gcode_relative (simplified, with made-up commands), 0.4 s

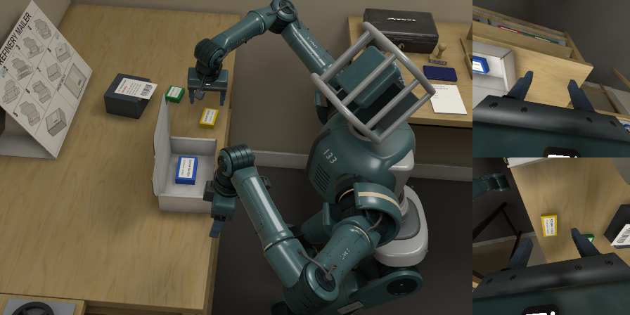R 454 -225 978, 5 -23 -97, 100 3 4, 77. L 394 236 1007, 20 -1 -98, 0 100 -1, 70. Base. Camera 340 1042 2050, 1 -70 -72, -100 -5 3

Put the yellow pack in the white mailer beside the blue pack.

T1 G91 G1 X3.3 Y-17.7 Z-15.3 A1.5 B2.0 C-7.9 S76.7
